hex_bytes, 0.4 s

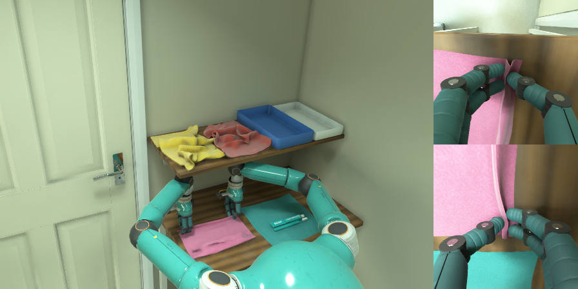R 108 1052 1394, -1 100 -1, -46 0 89, 3, tips 0 -10 145, 12 9 147, -12 11 146. L -96 1052 1290, -1 100 0, -46 0 89, 2, tips 0 10 145, 12 -9 146, -12 -9 147. Base. Camera 1069, 2 46 89, 100 -4 0

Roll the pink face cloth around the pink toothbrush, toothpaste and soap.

8017CA802800800800FFD8008377FE8007B78008007C47FE80A7CD7FF800800800FFF8007C3800800848801800846801800800800
